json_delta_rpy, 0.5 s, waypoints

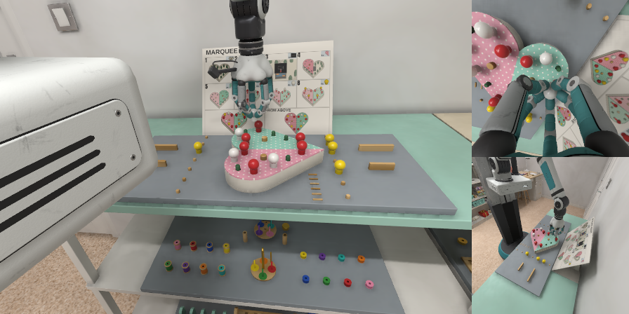R 648 36 929, 0 1 -100, 99 -17 0, 18, tips 0 -16 145, 15 -5 145, 10 14 145, -11 14 146, -16 -5 145. Base. Camera 58 -228 1179, 75 42 -52, 45 -89 -8

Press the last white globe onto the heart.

{"arm": {"position": {"x": 13.6, "y": -53.5, "z": -12.7}, "rotation": {"roll": -0.5, "pitch": -0.1, "yaw": 1.0}, "grip": 0.09, "thumb": {"thumb_x": 0.0, "thumb_y": 25.0, "thumb_z": -17.9}, "index": {"index_x": -34.3, "index_y": 11.3, "index_z": -29.6}, "middle": {"middle_x": -21.7, "middle_y": -27.1, "middle_z": -27.9}, "ring": {"ring_x": 22.5, "ring_y": -29.2, "ring_z": -29.0}, "little": {"little_x": 35.0, "little_y": 8.3, "little_z": -29.0}}, "base": {"forward": 0.0, "left": 0.1, "turn_left": 0.0}}
